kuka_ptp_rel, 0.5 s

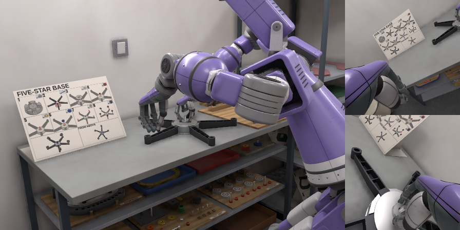R joints -31 134 31 104 -122 27 -107, 574 -241 53, 0 1 -100, 99 14 0, 27, tips 18 25 124, 23 68 125, 5 66 125, -10 43 56. L joints 92 107 -48 133 95 -61 19, 380 338 222, 0 0 -100, -97 24 0, 0, tips 14 -41 123, 22 -50 125, 4 -50 125, -13 -51 122. Torso joints 389. Base. Camera -179 1252 582, 46 -84 -29, -88 -47 -4

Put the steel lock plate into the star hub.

R: PTP_REL {A1 -0.01, A2 0.05, A3 -0.04, A4 -0.09, A5 0.09, A6 -0.09, A7 -0.06}
R: GRIP(38.9)
R: SET_thumb({thumb_x -5.0, thumb_y -37.8, thumb_z 9.6})
R: SET_index({index_x 2.6, index_y 24.1, index_z 5.3})
R: SET_middle({middle_x 0.2, middle_y 21.0, middle_z 5.2})
R: SET_ring({ring_x 0.0, ring_y -1.1, ring_z 1.0})
L: PTP_REL {A1 -0.03, A2 -0.11, A3 0.07, A4 -0.03, A5 -0.06, A6 -0.09, A7 0.07}
